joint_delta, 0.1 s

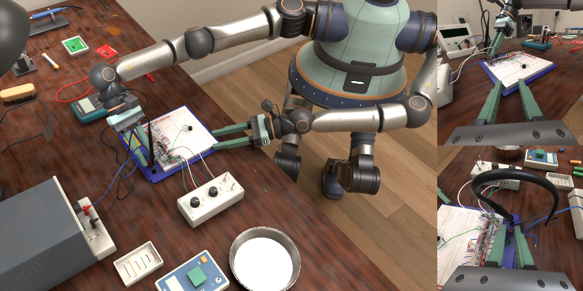R joints 81 59 -55 27 -75 94 -81, 529 -538 36, 42 51 -75, 77 -64 -1, 18. L joints 75 -20 -95 61 -129 11 28, 417 -379 20, 22 -94 -28, -97 -23 0, 36. Torso joints 111. Camera 1093 -276 817, -63 -9 -77, -17 98 2

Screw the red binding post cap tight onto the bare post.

R512488495473492505489500 L510494476489531504500500
